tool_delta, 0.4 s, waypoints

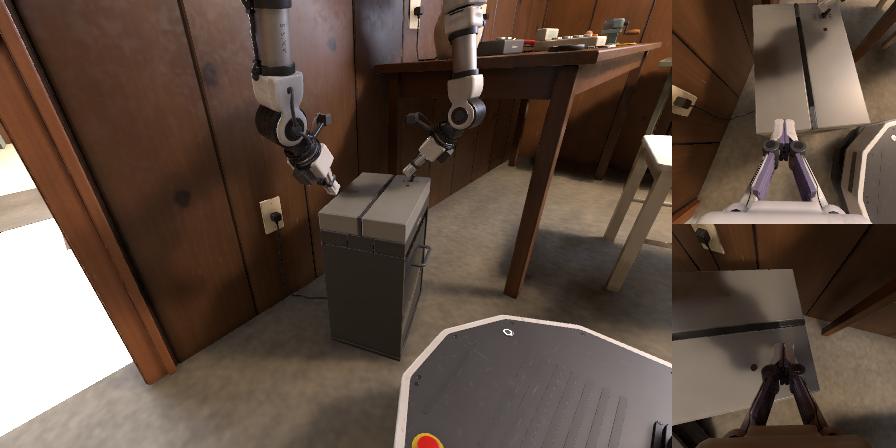R 195 287 857, -49 75 45, 53 -16 83, 0. L -25 248 655, 33 77 55, 85 0 -52, 0. Camera 770, -3 46 89, 100 7 0

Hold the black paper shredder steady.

R500500500500500500500 L499500500500500500501
